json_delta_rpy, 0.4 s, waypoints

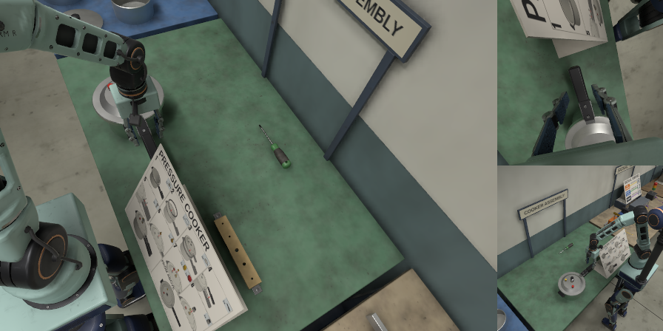R 313 265 1043, -1 0 -100, -100 5 1, 56. Base. Camera 246 -271 1767, 32 39 -86, 86 -49 10

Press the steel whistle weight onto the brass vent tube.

{"arm": {"position": {"x": -0.6, "y": -0.5, "z": -30.3}, "grip": 0.36}, "base": {"forward": -0.1, "left": 0.1, "turn_left": 0.0}}
